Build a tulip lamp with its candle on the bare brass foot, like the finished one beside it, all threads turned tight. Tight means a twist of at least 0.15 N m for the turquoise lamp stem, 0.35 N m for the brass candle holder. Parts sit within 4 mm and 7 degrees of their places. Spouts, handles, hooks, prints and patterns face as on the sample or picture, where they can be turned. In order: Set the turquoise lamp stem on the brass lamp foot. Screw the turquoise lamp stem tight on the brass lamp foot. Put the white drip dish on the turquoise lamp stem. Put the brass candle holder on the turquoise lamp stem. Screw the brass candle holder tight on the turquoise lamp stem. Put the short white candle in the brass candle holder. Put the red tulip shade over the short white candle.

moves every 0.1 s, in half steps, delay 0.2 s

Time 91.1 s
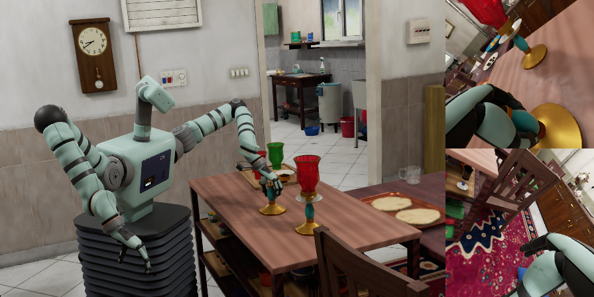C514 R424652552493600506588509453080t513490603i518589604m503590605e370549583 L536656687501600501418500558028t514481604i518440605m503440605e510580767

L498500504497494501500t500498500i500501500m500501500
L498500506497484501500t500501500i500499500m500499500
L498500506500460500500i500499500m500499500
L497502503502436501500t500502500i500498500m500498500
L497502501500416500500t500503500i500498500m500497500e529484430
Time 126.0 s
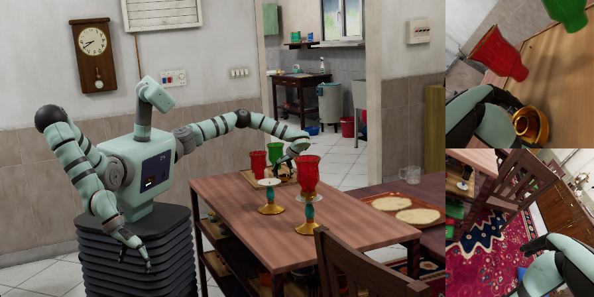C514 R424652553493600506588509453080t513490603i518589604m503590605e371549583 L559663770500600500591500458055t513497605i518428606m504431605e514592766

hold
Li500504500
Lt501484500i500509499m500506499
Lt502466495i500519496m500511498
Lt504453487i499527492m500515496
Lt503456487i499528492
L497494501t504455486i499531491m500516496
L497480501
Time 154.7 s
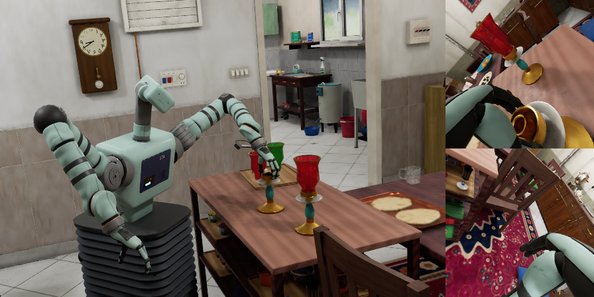C514 R424653552493600506588509453080t513490603i518589604m503590605e371549583 L535637692500600500432500573053t513496604i519431605m504430605e499574778

L499502502500404500500t500502500i499493500
L500502500500396500500i499493500m500497500
L500502500500394500500t500499500i499498500
L499502502503394499500i500501500e526462396
L497502501503394499500
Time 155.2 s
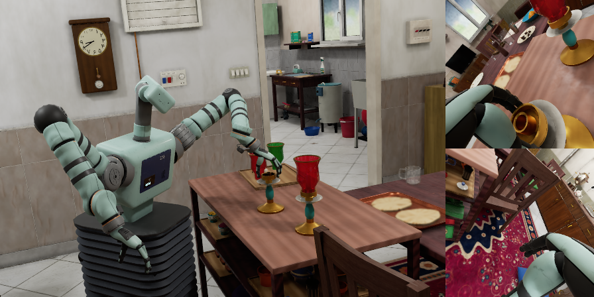C514 R424652552493600506588509453080t513490603i518589604m503590605e371549583 L535637693500600500400500504063t512499604i518422605m504424605e506567764

L497502503500392500500
L497502503500392500500
L497502503502394501500
L498502504500396500500
L498504504500396500500
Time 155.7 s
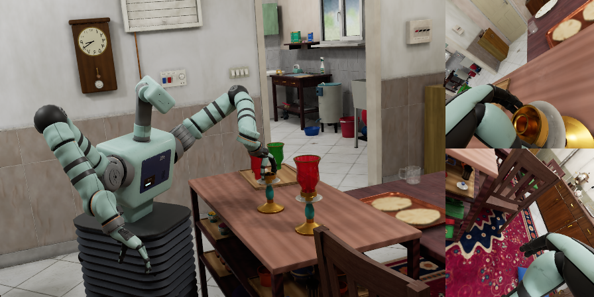C514 R424653552493600506588509453080t513490603i518589604m503590605e371549583 L535637693500600500436500423062t512498604i518423605m504424605e512563740

L497504503500396500500
L497502503500396500500
L497502503500394500500
L497504503500396500500
L498504504498396499500
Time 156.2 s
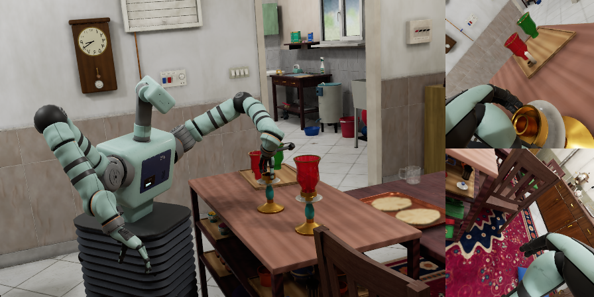C514 R424653552493600506588509453080t513490603i518589604m503590605e370549583 L535637693500600500541500409062t512498604i518423605m504424605e517571733

L498504504498396499500
L497502503500396500500
L497502503500394500500
L497502501498394499500e480516574
L497502501498418499500
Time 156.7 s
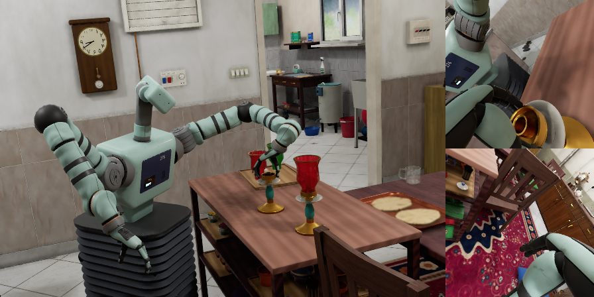C514 R424653552493600506588509453080t513490603i518589604m503590605e370549583 L534637693500600500599500486062t512498604i518423605m504424605e519582746

L496502500497460501500
hold
hold
hold
hold
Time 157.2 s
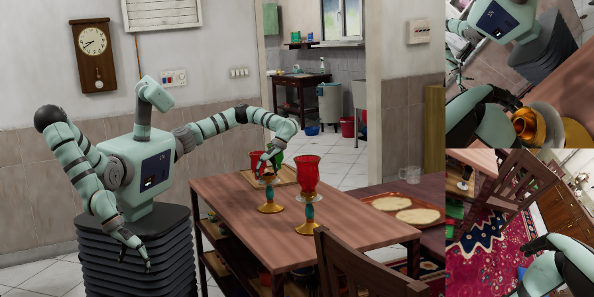C514 R424652553493600506588509453080t513490603i518589604m503590605e370549583 L534637693499600499590501544062t512498604i518423605m504424605e516585759

L497500503501504498500t501497500i500503500m500503500
L497502501501512498500t501491500i500509500m500508500
L499504502500536500500t501495500i500503500m500501500
L499506502500564500500t501482499i499510500m500504499
L498506499500584500500t501467494i499518498m500508498
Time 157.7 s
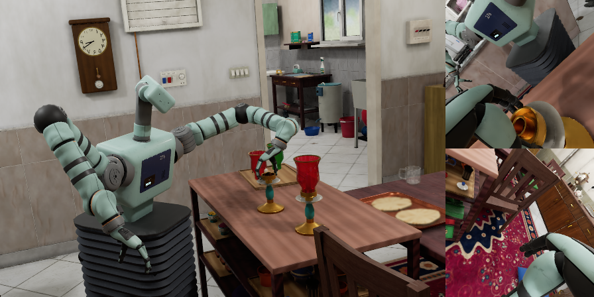C514 R424652553493600506588509453080t513490603i518589604m503590605e370549583 L534637693500600500592500540057t513496604i518426605m504426605e516585758

L498504499500596500500t502457487i499526495m500513497
L496502498501600498500e503460425
L494502498501600498500t502455484i499529492m500516497
L494502500503602499500
L495504502502602501500t500457485i500528493
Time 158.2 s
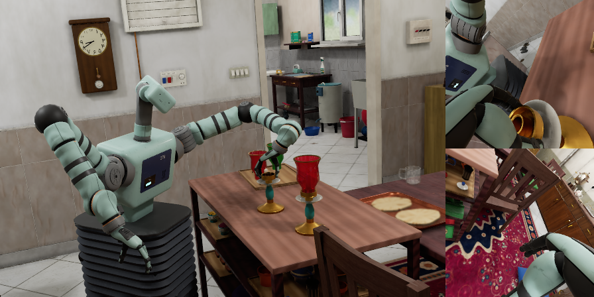C514 R425652553493600506588509453080t513490603i518589604m503590605e370549583 L535638693500600499596500473048t515491604i518431605m503430604e519580743

L495504502502602501500t499462488i501523495m501512498
L497502503502600501500t497468492i501518497m501509499
L498504506502600501500t496476495i500512498m501506499
L498504506500602500500t495482498i499508499m501504500
L498504506500602500500t495486499i499505500m501503500
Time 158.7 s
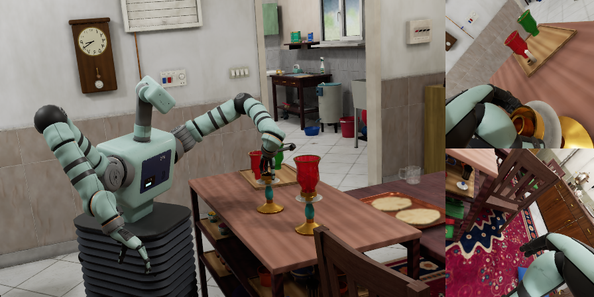C514 R424653552493600506588509453080t513490603i518589604m503590605e370549583 L535638692500600500525500403047t516492605i518433605m503431605e516570733

L498504506502600501500t496483498i499506499
L498504506502600501500t497475496i499510499m500505499
L498506506500600500500t499463491i499519496m500510498
L498506506500600500500t501454484i499526493m500514496
L498506506500600500500t501454484i499527493
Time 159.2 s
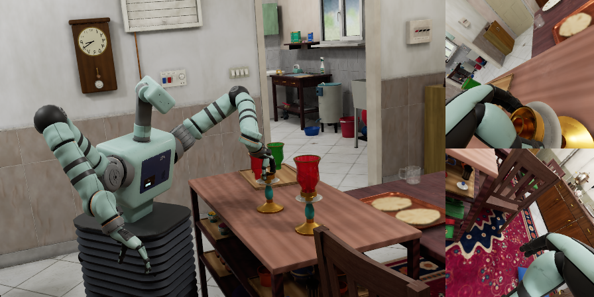C514 R424653552493600506588509453080t513490603i518589604m503590605e370549583 L535637692500600500435500424049t515493604i518432605m504431605e512563741

L498506506500602500500t501454483i499528492m500516496
L498506506500602500500t500456485i499527493m500515497
L500506506500600500500t499461488i499523494m501513497
L500506506498600499500t498468492i499519496m501511498
L500508506498600499500t497476495i500513498m501508499
